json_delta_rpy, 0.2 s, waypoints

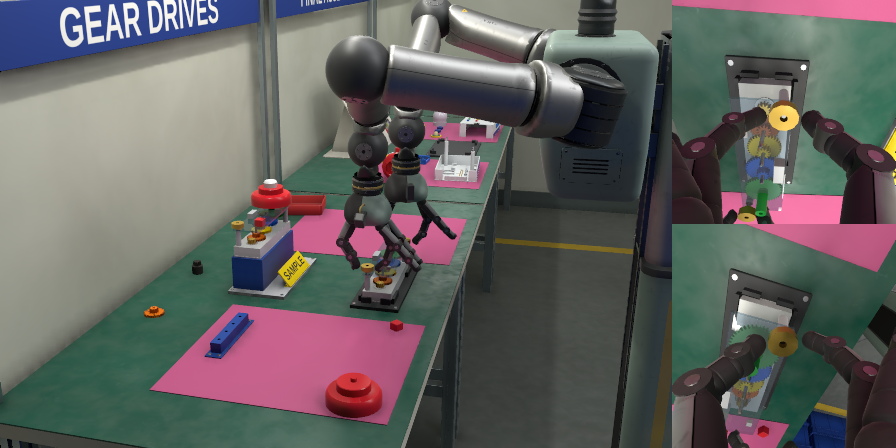R 405 -80 84, 0 0 -100, -93 -37 0, 30, tips 0 -25 145, 23 96 135, 0 23 147, -23 99 132. L 447 88 85, 0 -1 -100, 100 -1 0, 29, tips 0 24 144, 23 -102 129, 0 -23 147, -23 -96 135. Base. Camera 115 1469 642, 26 -91 -32, -96 -27 -1

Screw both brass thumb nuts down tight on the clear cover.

{"right": {"position": {"x": 0.1, "y": -0.1, "z": 0.3}, "rotation": {"roll": 0.0, "pitch": 0.1, "yaw": 0.5}, "thumb": {"thumb_x": 0.0, "thumb_y": 0.3, "thumb_z": 0.0}, "index": {"index_x": 0.0, "index_y": 4.3, "index_z": -4.1}, "middle": {"middle_x": 0.0, "middle_y": 0.7, "middle_z": 0.0}, "ring": {"ring_x": 0.0, "ring_y": 2.7, "ring_z": -3.0}}, "left": {"position": {"x": 0.2, "y": 0.0, "z": 0.1}, "rotation": {"roll": 0.0, "pitch": 0.0, "yaw": 0.3}, "thumb": {"thumb_x": 0.0, "thumb_y": -0.4, "thumb_z": -0.1}, "index": {"index_x": 0.0, "index_y": -0.1, "index_z": 0.0}, "middle": {"middle_x": 0.0, "middle_y": 0.6, "middle_z": -0.1}, "ring": {"ring_x": 0.0, "ring_y": -4.0, "ring_z": -3.0}}}
